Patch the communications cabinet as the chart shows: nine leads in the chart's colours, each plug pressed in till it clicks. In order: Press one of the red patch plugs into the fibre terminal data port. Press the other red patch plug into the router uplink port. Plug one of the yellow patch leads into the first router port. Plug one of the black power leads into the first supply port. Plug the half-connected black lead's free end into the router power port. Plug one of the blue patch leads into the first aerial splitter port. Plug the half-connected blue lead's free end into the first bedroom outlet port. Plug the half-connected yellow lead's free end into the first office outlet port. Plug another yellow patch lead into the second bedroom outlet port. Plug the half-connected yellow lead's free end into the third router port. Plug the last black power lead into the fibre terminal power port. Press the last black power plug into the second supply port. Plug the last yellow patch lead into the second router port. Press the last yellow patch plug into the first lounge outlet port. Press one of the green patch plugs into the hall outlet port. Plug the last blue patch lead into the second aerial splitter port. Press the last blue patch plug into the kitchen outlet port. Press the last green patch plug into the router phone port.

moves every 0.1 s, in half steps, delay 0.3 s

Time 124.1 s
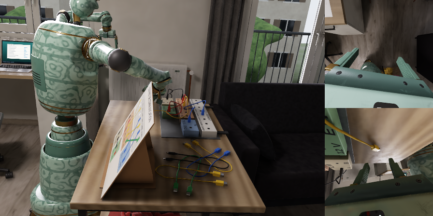C520 R487627611465573558414500449056e461554532 L407582781506597525597500476110e331533765

hold
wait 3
R500500500500486500500
R500500503500470500500
R501498504500464500500
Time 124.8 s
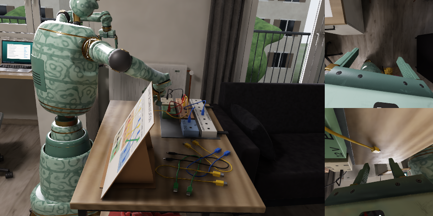C520 R487627611465573558414500449056e461554532 L407582781506597525597500476110e331533765

R500500503500466500500
R498500501500466500500
R498500501500468500500
R500500503500480500500
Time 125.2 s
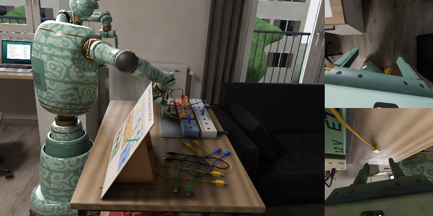C520 R487627612452573548429500430056e469556537 L407582781506597525597500476110e332533765

hold
hold
R499498498
R499500498499500498472
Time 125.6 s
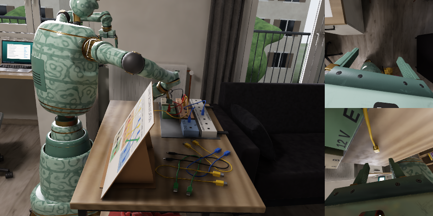C520 R487627612445573540441500420056e473558540 L407582781506597525597500476110e332533765

R499510498494500490500
R499520498486500481500
R502522499482500476500
R502522499482500476500
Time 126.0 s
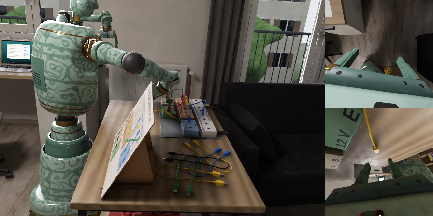C520 R487628612448576539441500420028e473557540 L407582781506597525597500476110e331533765

R502526499490500485500
R500528500
R500520500
hold
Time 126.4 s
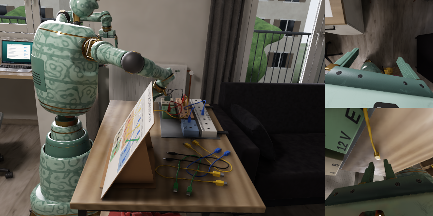C520 R487633612460587529441500419028e473557540 L407582781506597525597500476110e331533765

hold
hold
R500504500
R500508500
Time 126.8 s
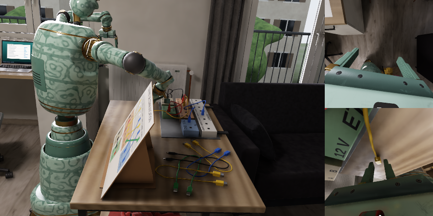C520 R487636612460587529441500419028e474558541 L407582781506597525597500476110e332533765

R500510500
R499510498
R499506498
hold
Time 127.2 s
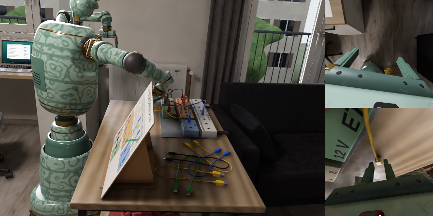C520 R488638612460587529441500419028e474558541 L407582781506597525597500476110e331533765

hold
R500500500500500500472
hold
hold
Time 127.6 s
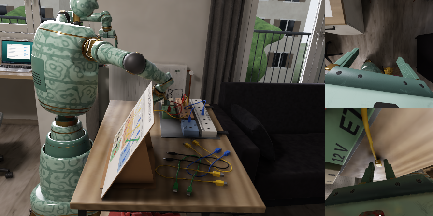C520 R487638612460587529441500419028e475558541 L407582781506597525597500476110e331533765

hold
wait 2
R499476498499498496500
R499452496496496493500
R502436487491492487500e480494486
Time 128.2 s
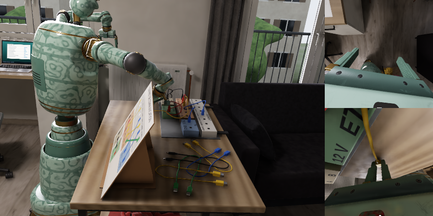C520 R488639612460587529441500419014e475558541 L407582781506597525597500476110e331533765

R509426476486488481500e474494480
R517430453482486476500
R526440432482484473500
R532454419483482472500
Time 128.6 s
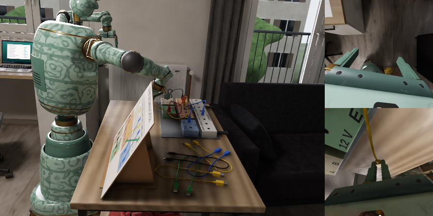C520 R488627610466591523445501417014e470556537 L407583781506597525597500476110e331533765

R537464412482482470500
R547468417484484469500e453496480
R563466429486484469500e467502486
R580470461486484469500e504506502
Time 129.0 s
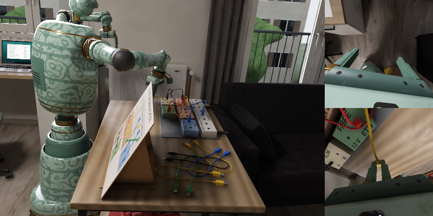C520 R495615595484598509455501411014e459553531 L407583781506597525597500476110e331533765

R594474492486484469500e537510515
R598480521488484468500e554512525
R595486539491484465500e556510531
R590490551491484465500e557508535
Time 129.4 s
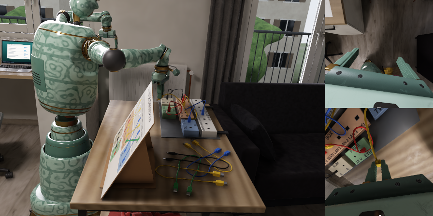C520 R510608584507600498466500406014e459554531 L407582781506597525597500476110e331533765

R588492558494484466500e557508538
R587492562494482466500e556510539
R584490562495482464500
R582492564497484466500
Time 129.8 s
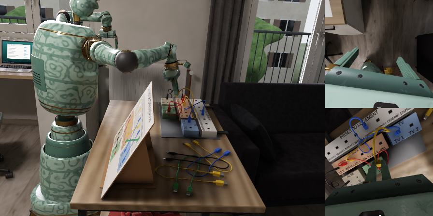C520 R530606592531595493478500402014e472556539 L407583781506597525597500476110e331533765

R582498564497484466500
R573518556498482464500
R555542545499484466500
R531556526500486473500
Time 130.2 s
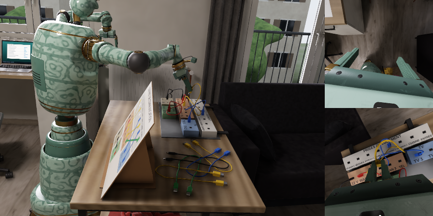C520 R549604606554584494490500400014e482558548 L407582781506597525597500476110e331533765

R512560511501490480500
R503554503501494489500
R498542501
R498524501
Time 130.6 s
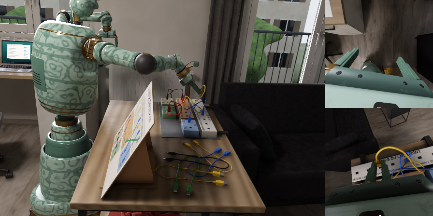C520 R559613614571570500501500400014e485561551 L407582781506597525597500476110e331533765

R499508498
hold
hold
R498510504498498510500
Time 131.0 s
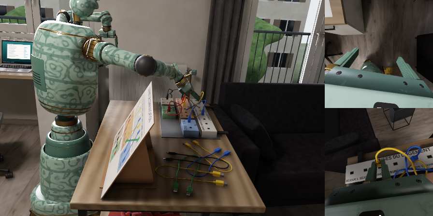C520 R559621614573568502502500400014e486562552 L407582781506597525597500476110e331533765

R497520508497498518500
R498516507499498514500
R498510501
R499508498498500501500
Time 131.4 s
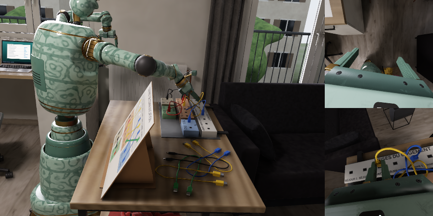C520 R559623615570572502503499400014e487563554 L407582781506597525597500476110e331533765

R499510498
R500510500
R500512500
hold
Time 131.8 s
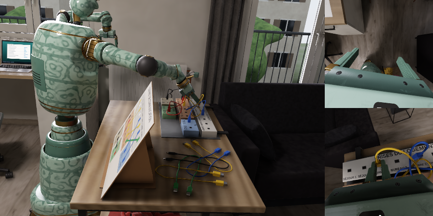C520 R559625615566575501504498400014e487563554 L407582781506597525597500476110e331533765

R500514500
hold
hold
R500506500
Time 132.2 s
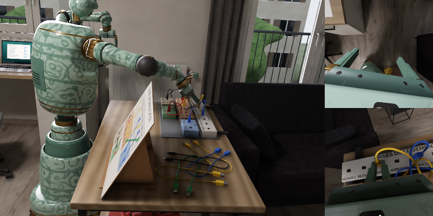C520 R559625615567574501503498400014e487563555 L407582781506597525597500476110e332533765

R500500500
R500492500
R499484498
R499486498
hold
